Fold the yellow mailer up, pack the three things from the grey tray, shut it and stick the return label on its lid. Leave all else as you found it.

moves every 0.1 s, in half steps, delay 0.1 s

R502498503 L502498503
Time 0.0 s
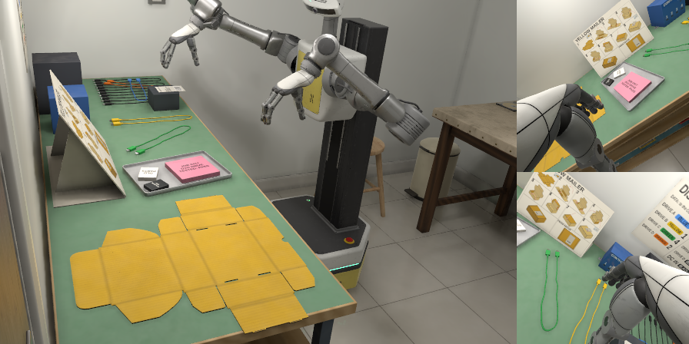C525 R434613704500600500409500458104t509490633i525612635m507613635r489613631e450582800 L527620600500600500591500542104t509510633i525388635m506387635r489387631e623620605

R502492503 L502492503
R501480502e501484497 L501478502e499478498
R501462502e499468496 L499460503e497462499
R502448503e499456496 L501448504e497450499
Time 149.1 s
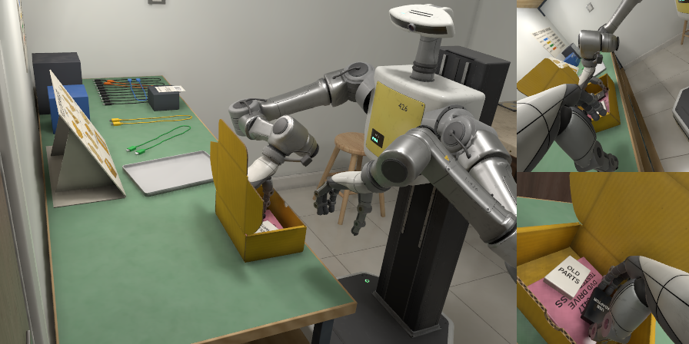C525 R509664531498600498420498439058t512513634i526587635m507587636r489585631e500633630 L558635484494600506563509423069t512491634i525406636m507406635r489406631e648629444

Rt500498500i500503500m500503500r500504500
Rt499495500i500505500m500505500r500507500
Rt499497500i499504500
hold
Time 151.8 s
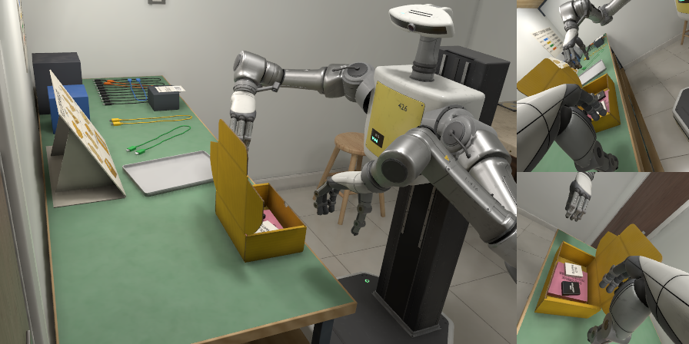C525 R498629560493599485502485401069t512508634i525593635m506593636r489594631e499611676 L558635484494600507563509423069t512491634i525406636m507406635r489406631e649630445

R484484543498462504500
R484484543498462504500
R482484544498462504500
R484484543498462504500
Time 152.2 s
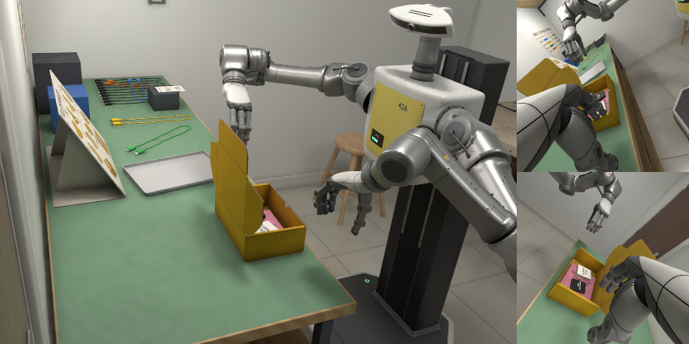C525 R495625568494598481530483406069t512508634i525593635m506593636r489594631e502608682 L558635484494600507563509423069t512491634i525406636m507406635r489406631e649630445

R484484540498464504500
R491490526498476501500
hold
hold
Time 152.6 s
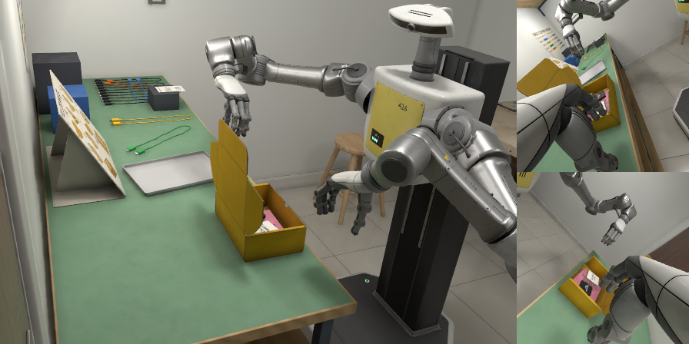C525 R492623575496597477551482416069t512508634i525593635m506593636r489594631e502608684 L558635484494600506563509423069t512491634i525406636m507406635r489406631e649630445

R501498502
hold
hold
R502500503 L499498503
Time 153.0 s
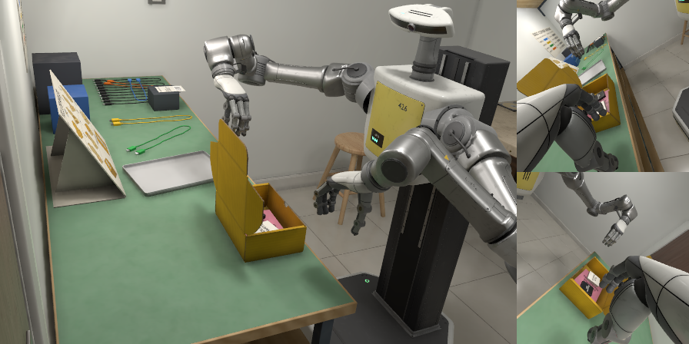C525 R492623575497597477552482416069t512508634i525593635m506593636r489594631e502608684 L558635484494600506563509423069t512491634i525406636m507406635r489406631e649629445

hold
R501500502
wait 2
L501500502
B497503500
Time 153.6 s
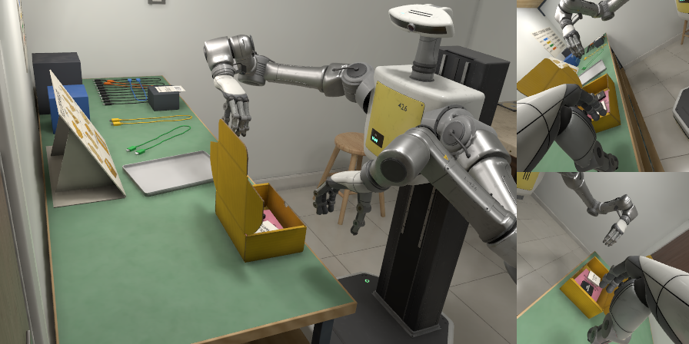C525 R492623576497597477551482416069t512508634i525593635m506593636r489594631e502608684 L558635484494600506563509423069t512491634i525406636m507406635r489406631e648629444

B487511498
B475521497
R512492499501500502500 B466530496
B462533496
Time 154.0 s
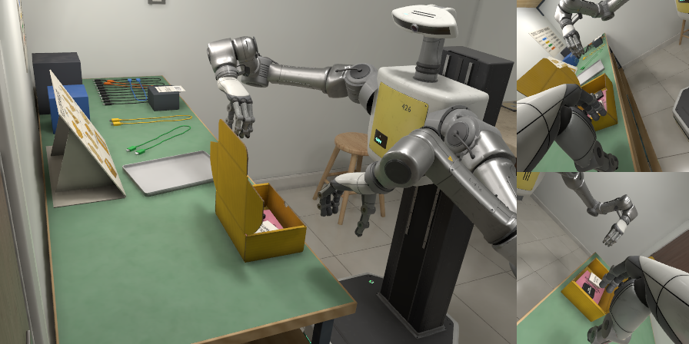C525 R496624575497597477551482416069t512508634i525593635m506593636r489594631e509608683 L562635483495600506563508422069t512491634i525406636m507406635r489406631e654630443

B464532496
B473524497
B485513498
R492504506
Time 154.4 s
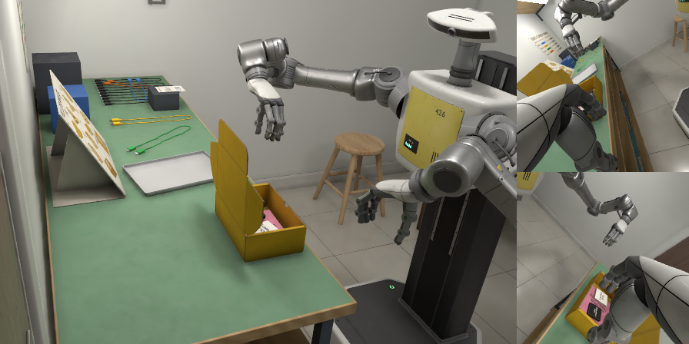C525 R517622570496597478550483415069t512508634i525593635m506593636r489594631e528608678 L582635477494600507562509422069t512491634i525406636m507406635r489406631e670630437

hold
hold
hold
hold
